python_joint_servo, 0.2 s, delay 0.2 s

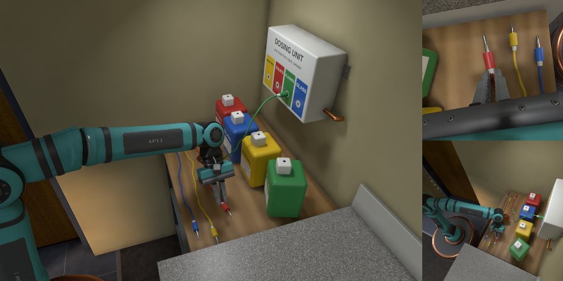R joints -2 6 102 -28 79 -72, 686 -86 901, -8 -46 -88, -99 16 0, 10. Camera 340 -596 1630, 41 67 -61, 84 -53 -2
arm.servo_j([-0.027, 0.098, 1.786, -0.489, 1.379, -1.260])
arm.gripper.move(0.010)

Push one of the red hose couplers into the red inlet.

arm.servo_j([-0.093, 0.053, 1.612, -0.486, 1.392, -1.707])
arm.gripper.move(0.000)
